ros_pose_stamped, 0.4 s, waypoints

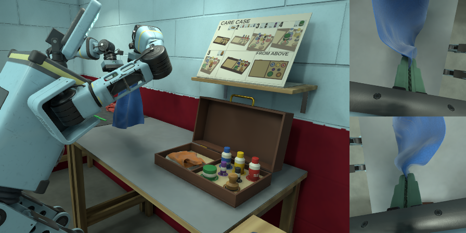R 477 -70 349, 2 23 -97, 99 16 5, 2. L 473 105 307, 1 -49 -87, -100 1 -2, 2. Base. Camera -246 -1086 477, 67 70 -25, 72 -69 3
right_pose: {position: {x: 0.4774, y: -0.0697, z: 0.3487}, orientation: {x: -0.643, y: -0.757, z: -0.094, w: 0.069}}
right_gripper: {position: 0.0022}
left_pose: {position: {x: 0.4730, y: 0.1046, z: 0.3074}, orientation: {x: 0.681, y: -0.688, z: 0.183, w: 0.172}}
left_gripper: {position: 0.0019}
base: {forward: 0.0000, left: 0.0000, turn_left: 0.000}

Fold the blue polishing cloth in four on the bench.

right_pose: {position: {x: 0.4599, y: -0.0806, z: 0.3349}, orientation: {x: -0.686, y: -0.719, z: -0.085, w: 0.075}}
right_gripper: {position: 0.0016}
left_pose: {position: {x: 0.4622, y: 0.1114, z: 0.3280}, orientation: {x: 0.690, y: -0.706, z: 0.116, w: 0.112}}
left_gripper: {position: 0.0000}
